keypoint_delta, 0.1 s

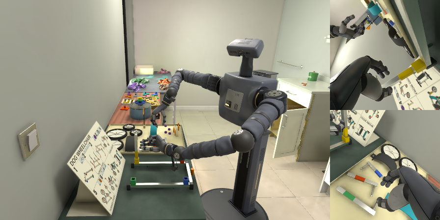R -30 584 1313, 11 98 -14, -98 8 -21, 32, tips 15 21 124, 23 66 125, 6 71 125, -10 40 66, -21 39 60. L -115 583 1027, -100 -1 -3, 3 0 -100, 30, tips 14 -23 125, 24 -68 126, 6 -68 125, -10 -41 59, -22 -40 53. Base. Camera 1523, 0 35 94, 100 -1 0

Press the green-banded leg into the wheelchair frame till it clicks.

R528544492480505514494501524t500506500i500499500m500496500r500500500l500500500 L517488499504513491499505482t501499500i500499500m500500500r500501504l501500504 B500500500
